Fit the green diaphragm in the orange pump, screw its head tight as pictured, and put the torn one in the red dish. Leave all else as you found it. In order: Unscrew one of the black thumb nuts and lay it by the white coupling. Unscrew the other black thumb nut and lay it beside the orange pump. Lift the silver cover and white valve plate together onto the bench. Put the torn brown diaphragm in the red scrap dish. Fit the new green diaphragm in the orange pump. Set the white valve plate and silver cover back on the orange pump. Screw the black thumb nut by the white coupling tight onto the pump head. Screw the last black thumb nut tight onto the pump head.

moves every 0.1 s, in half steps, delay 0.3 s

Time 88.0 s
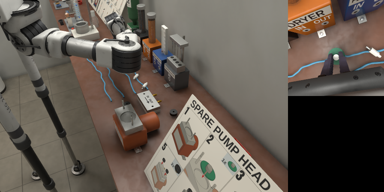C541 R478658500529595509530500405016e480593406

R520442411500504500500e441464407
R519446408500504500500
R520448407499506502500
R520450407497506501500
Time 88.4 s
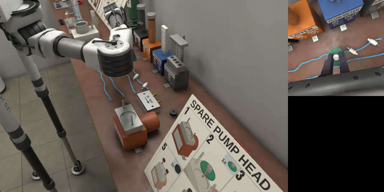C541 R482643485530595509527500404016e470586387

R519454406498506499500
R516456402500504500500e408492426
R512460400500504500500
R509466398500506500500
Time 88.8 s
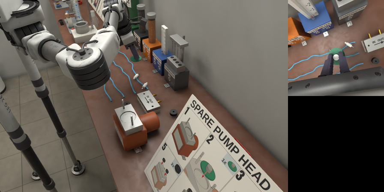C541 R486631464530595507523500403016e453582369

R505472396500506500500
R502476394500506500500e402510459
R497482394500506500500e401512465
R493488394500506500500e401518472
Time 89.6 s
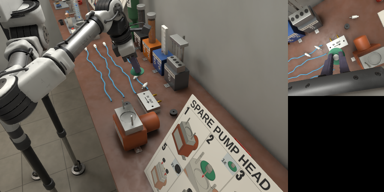C541 R488620418530595505515501401016e410588349

R474514404500506500500e415524502
R470526420498508499500
R476546451498506499500
R486564479
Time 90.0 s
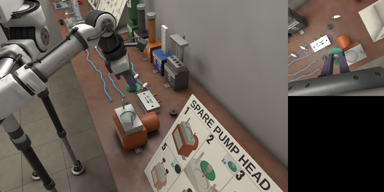C541 R484620395530595504512501401016e391594348

R496560495
R497544501
R499522502
hold
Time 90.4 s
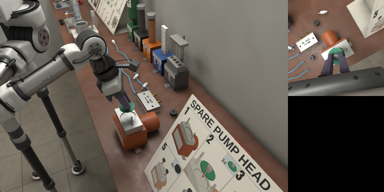C541 R480633385531595503509500400016e382603349

hold
R502508501
R502516501
R500520500e496506503
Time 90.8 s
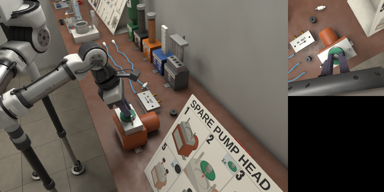C541 R480636386531595503509500400016e382605350

R500516500e493502501
R500508500
R500502500
hold
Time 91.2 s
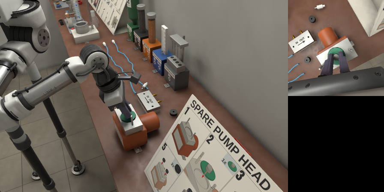C541 R480639386531595503509500400016e381606350

hold
R500502500502500501513
hold
hold
hold
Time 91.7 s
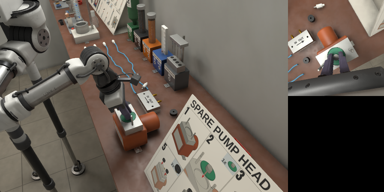C541 R480640386531595502509500400016e381606350

hold
hold
hold
hold
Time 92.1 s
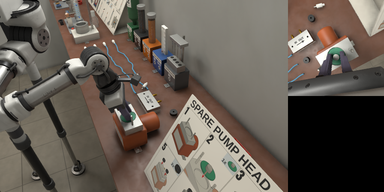C541 R480640386531595503509500400029e381607350

R500482500
R499460502
R500436509500504500500
R498426524503510504540
R495448556507528508540e549446490
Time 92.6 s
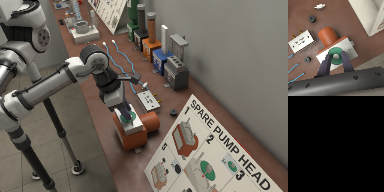C541 R480636386531595503509500400029e382604350

R491478588512548516540e569450489
R499498604513558518540e596454494
R512508601513562518527e610458502
R526526584512574520500e614464511
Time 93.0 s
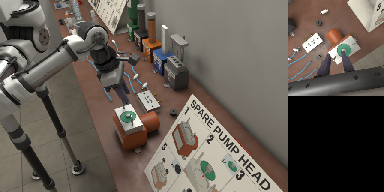C541 R479625398526597502488505401045e392594348

R536548564511586522500e609484517
R544568549508578520500e599502523
R547578539505564516500
R545582531502550513500
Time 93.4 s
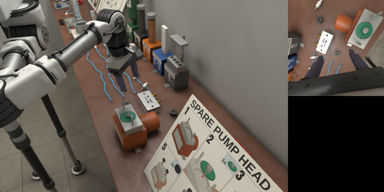C541 R484630416512599501437508423072e417587350

R541578524500540509500
R531560519500528504500
R520540513501516503500
R511518506
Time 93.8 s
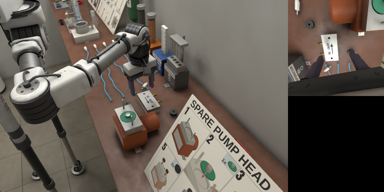C541 R493648424501600500411501454072e433593356

R503506499500502500500
R500500500
hold
hold
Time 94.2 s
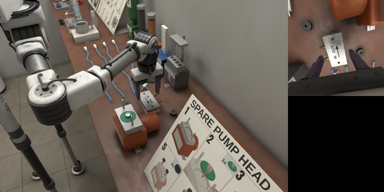C541 R496653425500600500408500461072e437596357

hold
R500512500
R501528498
R501540498e499516502
R500546500e499518502
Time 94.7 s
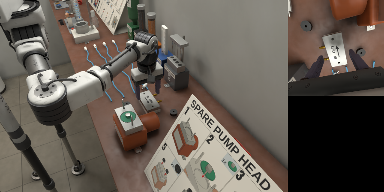C541 R496654425500600500408500461072e437596357

R499540502e501516503
R499530502
R500516500
hold
